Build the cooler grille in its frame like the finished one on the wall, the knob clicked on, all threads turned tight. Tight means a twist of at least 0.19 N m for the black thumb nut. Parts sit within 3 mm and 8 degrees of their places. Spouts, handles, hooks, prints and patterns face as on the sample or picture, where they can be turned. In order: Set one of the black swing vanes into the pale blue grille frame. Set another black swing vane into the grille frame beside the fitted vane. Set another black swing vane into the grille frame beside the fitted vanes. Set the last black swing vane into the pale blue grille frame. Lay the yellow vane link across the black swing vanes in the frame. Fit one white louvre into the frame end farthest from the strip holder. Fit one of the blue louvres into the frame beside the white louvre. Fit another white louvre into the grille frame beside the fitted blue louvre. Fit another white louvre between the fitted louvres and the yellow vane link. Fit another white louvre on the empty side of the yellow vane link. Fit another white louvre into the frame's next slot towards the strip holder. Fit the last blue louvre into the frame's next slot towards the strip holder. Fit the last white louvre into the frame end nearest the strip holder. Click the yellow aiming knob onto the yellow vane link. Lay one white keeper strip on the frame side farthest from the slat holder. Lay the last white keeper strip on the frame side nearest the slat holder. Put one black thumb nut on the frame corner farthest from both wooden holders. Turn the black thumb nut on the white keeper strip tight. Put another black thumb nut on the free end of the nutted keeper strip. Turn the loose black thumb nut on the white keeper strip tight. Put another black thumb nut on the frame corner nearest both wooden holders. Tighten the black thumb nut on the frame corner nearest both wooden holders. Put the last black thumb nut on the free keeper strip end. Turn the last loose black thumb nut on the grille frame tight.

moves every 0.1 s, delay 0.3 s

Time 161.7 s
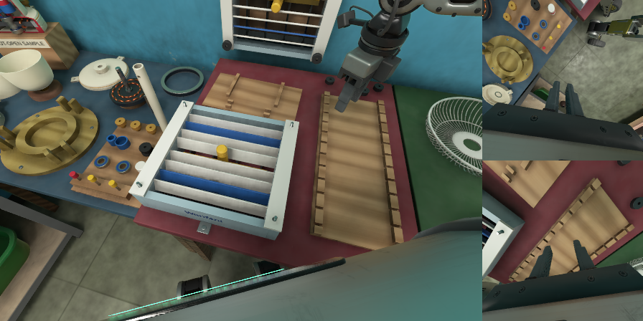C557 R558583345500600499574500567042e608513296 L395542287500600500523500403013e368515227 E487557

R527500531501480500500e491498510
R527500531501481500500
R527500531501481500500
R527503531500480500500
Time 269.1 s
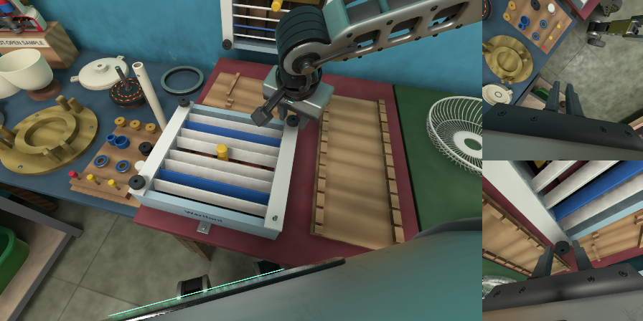C557 R526587335517595526417500555037e584511314 L395541287500600500523500403013e368515227 E487557

R499500499488500508500
R500500499489500507500
R500500499492500505500
R500500500495498503500
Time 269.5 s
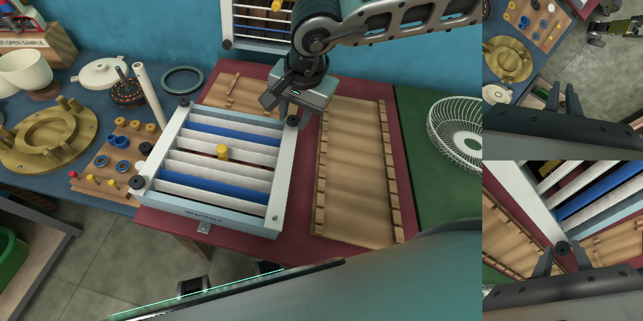C557 R526587335507599511417500555037e589512312 L395541287500600500523500403013e368515227 E487557

R500500500497482502500
R500500500499462501500
R500501500500450500500e500499500
R500500500500446499500
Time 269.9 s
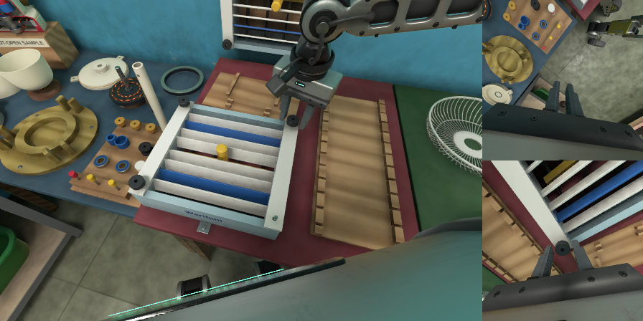C557 R526587334500600500415500552037e592514311 L395541287500600500523500403013e368515227 E487557

R500500500500446500500
R500500500500446500500
R500500500501446500500e500500500
R499500500501447500463
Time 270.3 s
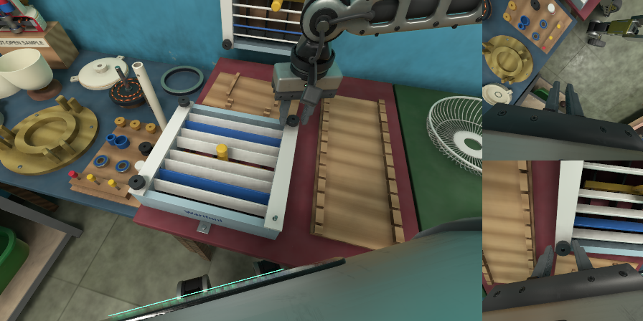C557 R526587334500600500401500483037e592514311 L395541287500600500523500403013e368515227 E487557

R500500500500464500500
R500500500500485500500
hold
R501500500500498500500
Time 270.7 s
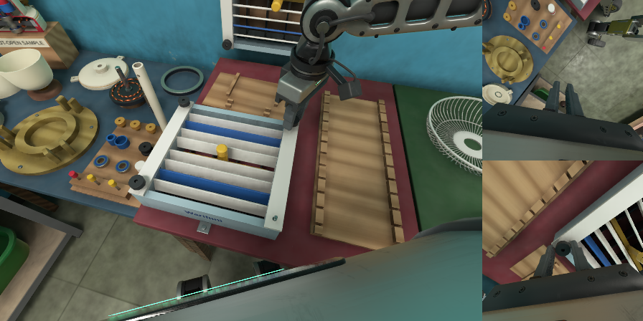C557 R526587334500600500440500420027e592515311 L395541287500600500523500403013e368515227 E487557

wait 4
R501500500500521500500
R501500500500544500500e499497500
R501500500500555500500
R501500500500557500500
